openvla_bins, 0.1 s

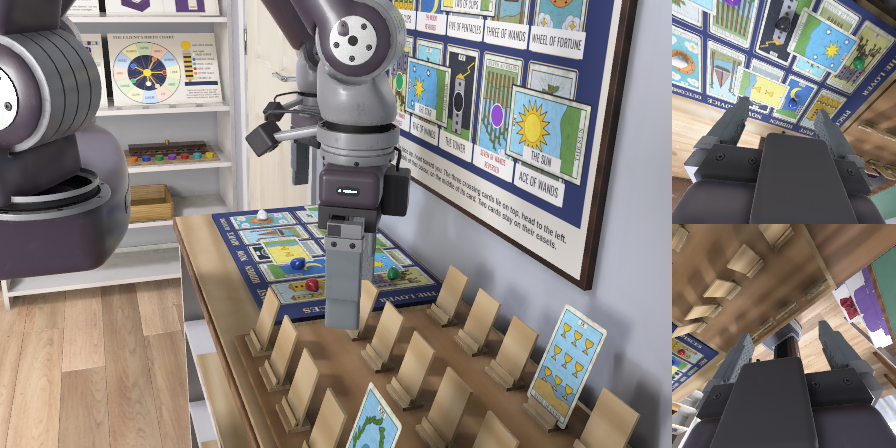R 14 59 634, -3 94 34, -17 33 -93, 94. L -35 -65 1165, -4 95 32, 51 29 -81, 94. Base. Camera 481, 2 -94 -34

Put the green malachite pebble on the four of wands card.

128 128 128 128 128 128 254 110 118 138 129 120 124 255 128 128 128
